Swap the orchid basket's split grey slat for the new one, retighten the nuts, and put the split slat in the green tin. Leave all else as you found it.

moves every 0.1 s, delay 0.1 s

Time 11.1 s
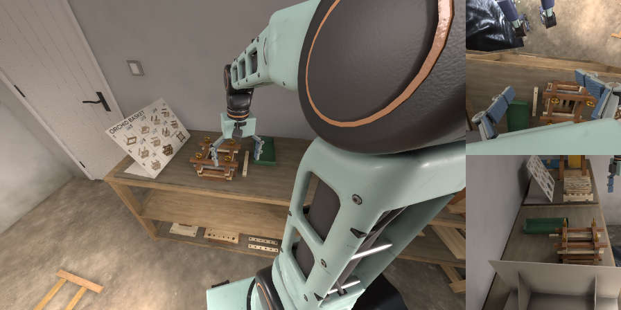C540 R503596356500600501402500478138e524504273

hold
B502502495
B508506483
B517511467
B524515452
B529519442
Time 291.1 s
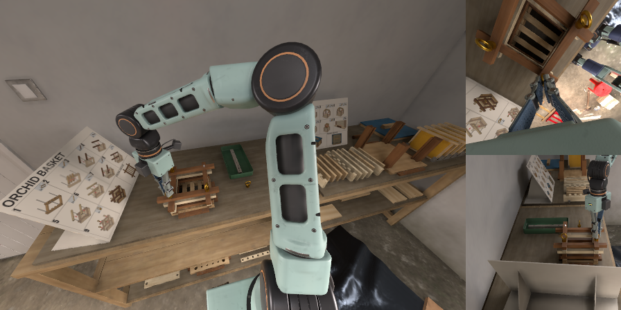C540 R440616337499600500582501443005e520519313

R502502500500557500500e491492484
R502502500500557499500
R502502500500557499500
R502502500500556499500
R502502500500556499500
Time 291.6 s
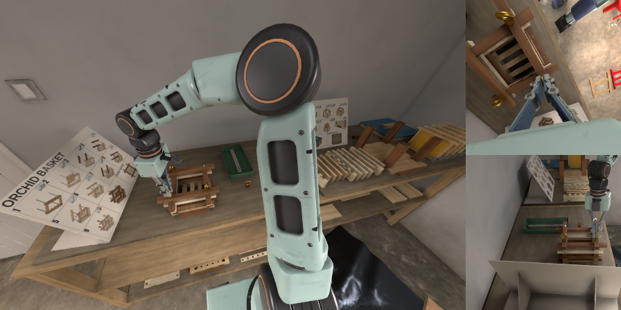C540 R440616337499600501489501401005e515514303

R502502500500556499500
R502502500500557500500
R502502500500557500500e495498493
R502502500500556499500
R502502500500556499500
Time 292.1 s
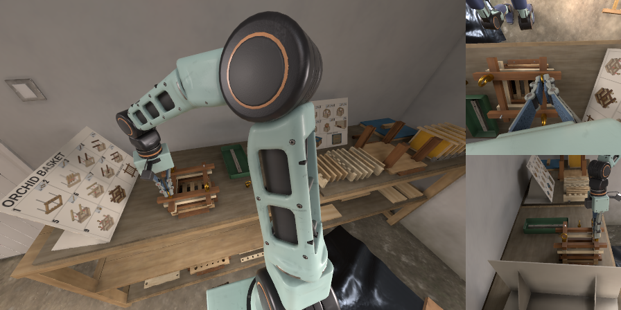C540 R440616337499600501407500463005e511512297

R501502499500556500500
R501502499500556500500
R501502500500556500500
R501502500500556500500
R501502500500556500500
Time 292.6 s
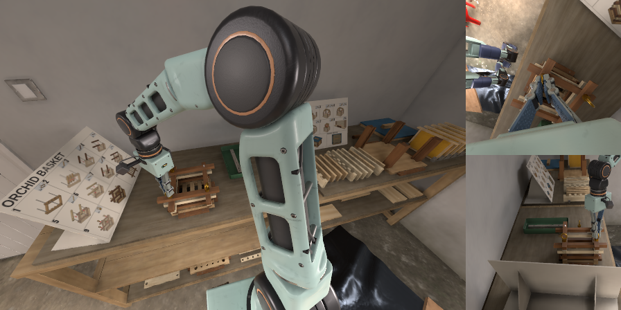C540 R440616337500600501423499564005e508511293

R501503500500552500536
R501502500500533500500
R500502500
hold
hold
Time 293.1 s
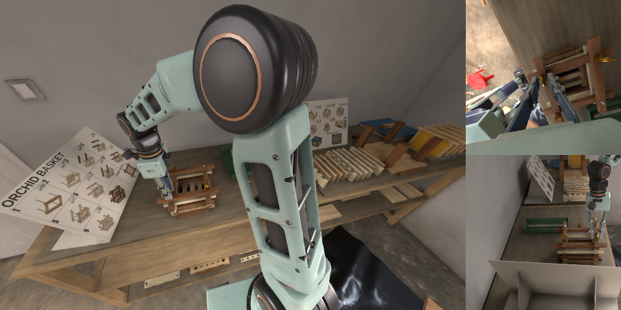C540 R440616337500600501485499599030e506511291

hold
R500500500500496500500
R500500500500476500500e504501505
R500500500500454500500
R500500500500443500500
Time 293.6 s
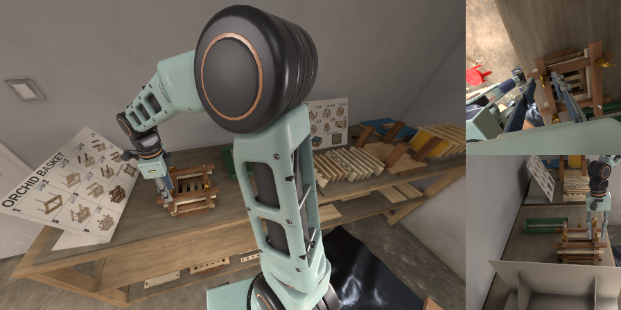C540 R440616337500600501470499595042e507511292

R499500500500441500500
R500500500500442500500
R500500500500442500500
R500500500500443499500
R500500500500442499500e506503512
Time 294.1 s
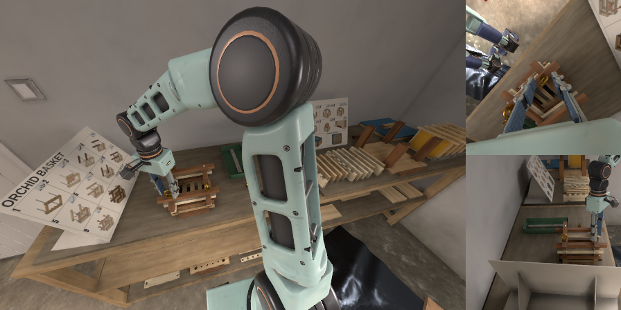C540 R440616337499600501401499516042e509511295

R499500500499442500500
R500499500499442500500
R500500500500443500500
R500500500500442500500
R500500500500443500500
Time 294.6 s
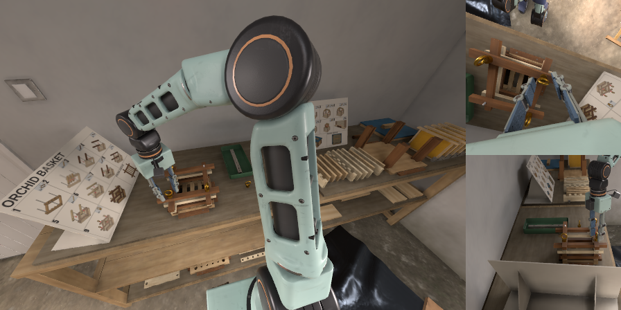C540 R440616337500600501442501419042e513513300

R499500500500442500500e509507515
R500500500500443500500
R500500500500443500500
R499500500500442500500
R499500500500442500500e510512521
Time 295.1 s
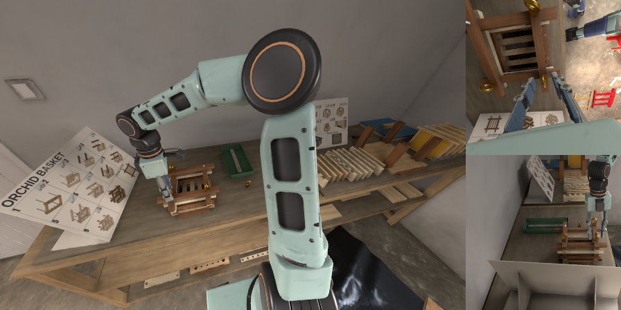C540 R440616337499600501546501411042e518516308

R500500500500442500500
R500500500500442500500
R500500499500442500500
R500500500500442500500
R500500500500442500500e508521525
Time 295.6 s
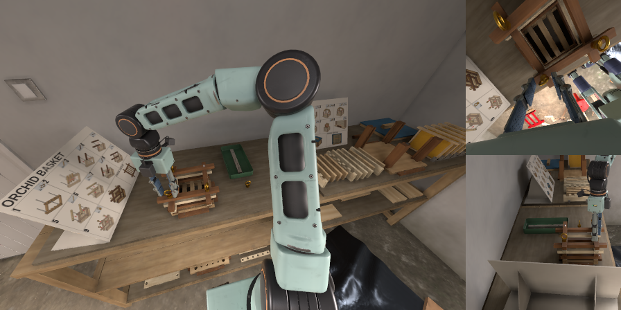C540 R440616337500600500600500501042e523523319

R499501500500442500500
R500501500500443500500
R500500500500447500460
R500500500500467500460
R499500500500488500460
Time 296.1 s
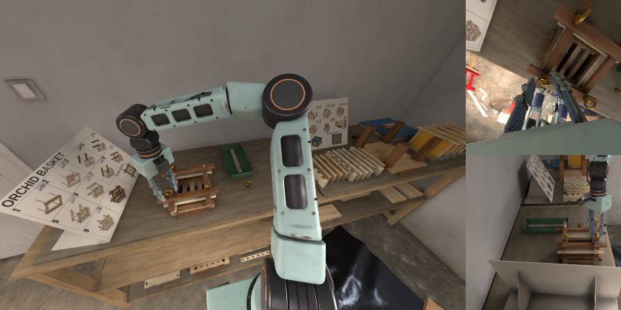C540 R440616337500600500546500589042e527534331

R500500499500499500466
hold
hold
hold
hold
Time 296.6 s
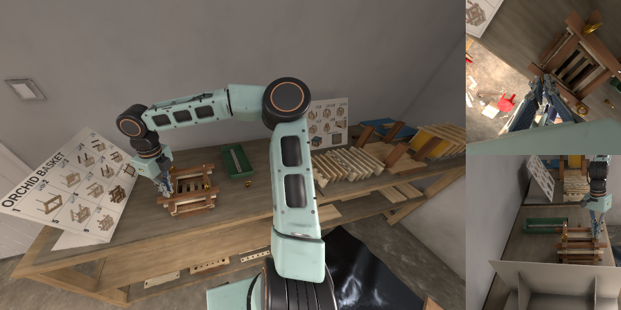C540 R440616337500600500536500593005e528535332

hold
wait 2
R500500500500524500500
R500500500500549500500e495483484
R500500500500558500500
R500500499500558500500
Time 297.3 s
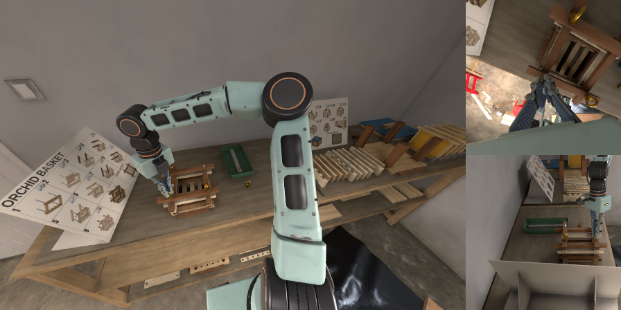C540 R440616337500600501567500574005e527531328

R500500499500558499500
R499500499500558499500
R499500499500558500500e490485480
R499500499500557500500
R499500500500557500500
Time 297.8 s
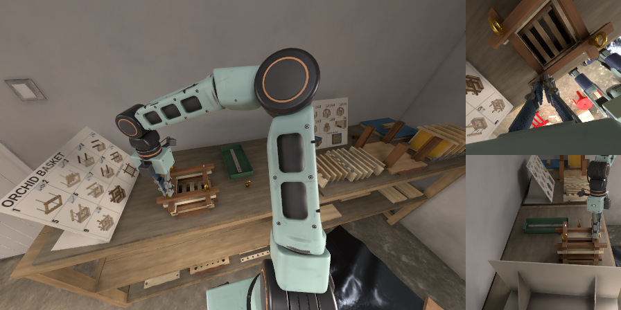C540 R440616337500600501596500472005e522521316

R499500500500558500500
R498500500500558500500
R498500500500558500500
R498500501500558500500e491494487
R498500501500558500500
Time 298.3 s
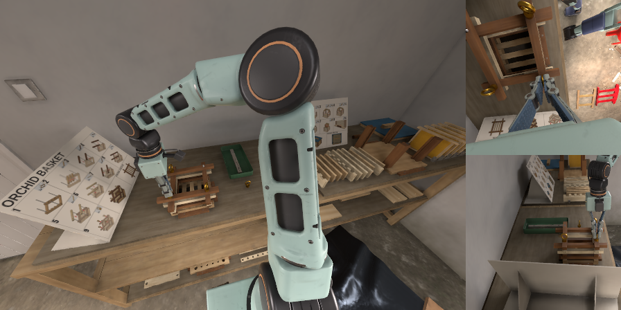C540 R440616337500600500519500402005e516515305

R498501501501559500500
R498501502501558500500
R498501502500557500500
R499501502500557500500e494499494
R499501502501557500500
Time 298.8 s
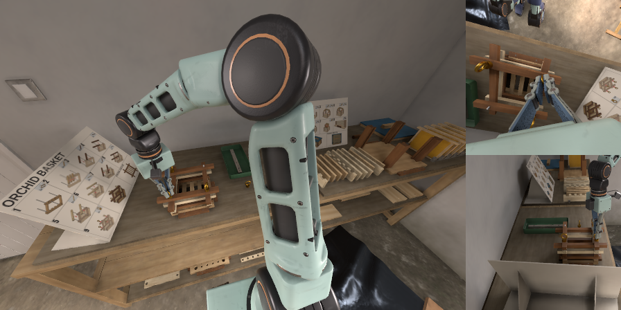C540 R440616337500600500420500440005e511512298

R499501502501558500500
R500501502500557500500
R500501502501558500500
R501501502501558499500
R501501502500558499500
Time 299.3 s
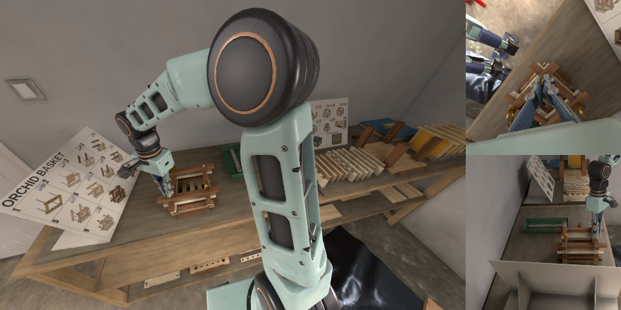C540 R440616336499600500410499544005e508511294

R501501502501558499500
R501501502501553499536
R502501501501533499500
hold
R500500500500501500500
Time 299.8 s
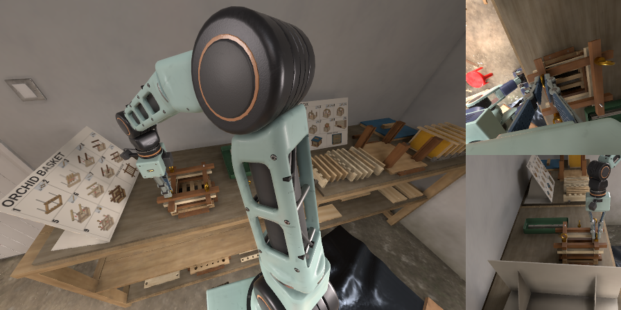C540 R440616337500600500484500599015e505511291

hold
hold
R500500500500495500500e502500503
R500500499500475500500e504500505
R501501500500454500500
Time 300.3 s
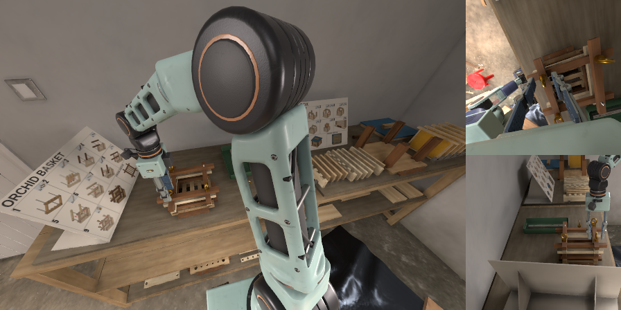C540 R440616337500600500482500598042e506511291

R500501500500444500500
R500500500500442500500
R500499500500442500500
R500500500500441500500
R500500500500442500500
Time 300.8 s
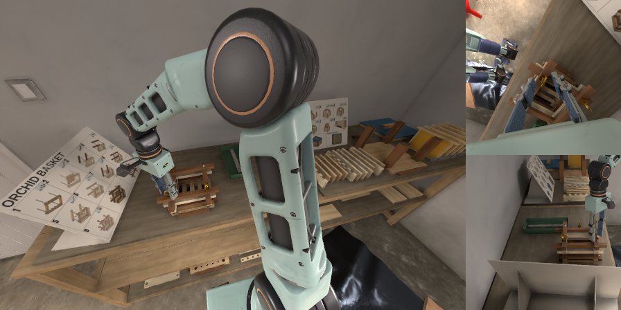C540 R440616337500600501407499538042e508511294

R500500500500442499500e507503511
R500500500499443499500
R500500500499443500500
R500500499500443500500
R500500499500443500500
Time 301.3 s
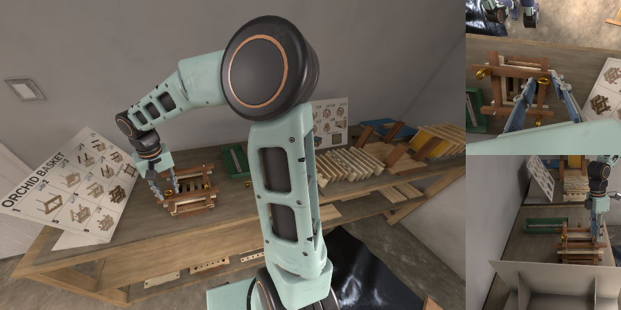C540 R440616337500600500425500434042e512513299

R500500500500443500500
R500500501500442500500e510507515
R500500500500442500500
R500500500499443500500
R500500499500443500500
